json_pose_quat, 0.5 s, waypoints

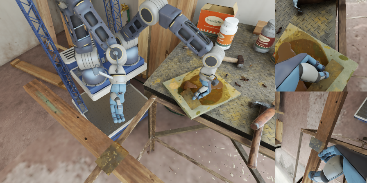R 683 -251 197, 90 -43 -11, -22 -22 -95, 45, tips 13 10 104, 17 68 105, 4 68 105, -10 68 102. L 756 127 39, -20 -66 -73, -32 -66 68, 0, tips 13 -32 105, 18 -42 105, 3 -41 104, -11 -40 103. Camera 981 -374 679, -53 38 -76, 64 77 -6
{"right": {"position": [0.683, -0.251, 0.197], "rotation": [0.267, -0.487, 0.564, -0.611], "gripper": 0.045, "thumb": [0.013, 0.010, 0.104], "index": [0.017, 0.068, 0.105], "middle": [0.004, 0.068, 0.105], "ring": [-0.010, 0.068, 0.102]}, "left": {"position": [0.756, 0.127, 0.039], "rotation": [0.368, 0.910, -0.189, -0.031], "gripper": 0.000, "thumb": [0.013, -0.032, 0.105], "index": [0.018, -0.042, 0.105], "middle": [0.003, -0.041, 0.104], "ring": [-0.011, -0.040, 0.103]}}

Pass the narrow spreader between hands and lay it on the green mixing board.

{"right": {"position": [0.684, -0.252, 0.197], "index": [0.018, 0.068, 0.105], "middle": [0.003, 0.068, 0.105], "ring": [-0.010, 0.069, 0.102]}, "left": {"position": [0.756, 0.126, 0.037], "rotation": [0.253, 0.953, -0.167, -0.024], "gripper": 0.001, "thumb": [0.013, -0.029, 0.105], "index": [0.018, -0.044, 0.107], "middle": [0.003, -0.045, 0.104], "ring": [-0.011, -0.044, 0.103]}}
